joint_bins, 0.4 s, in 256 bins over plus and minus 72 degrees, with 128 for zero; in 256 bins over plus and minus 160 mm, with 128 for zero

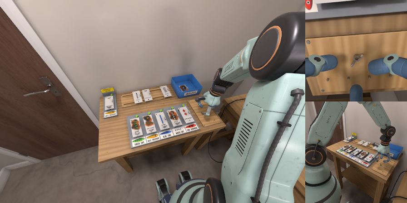R joints 33 19 112 8 41 -4, 358 -239 46, 0 1 -100, 82 -57 0, 41, tips 0 -35 137, 22 13 133, -22 13 133. Torso joints 240. Base. Head -16 50. Camera 49 189 621, 62 -18 -77, -28 -96 0

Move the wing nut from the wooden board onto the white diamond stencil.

128 131 128 128 125 151 56 128 133 127 128 128 128 128 128 128 128 128 128 128 128 128
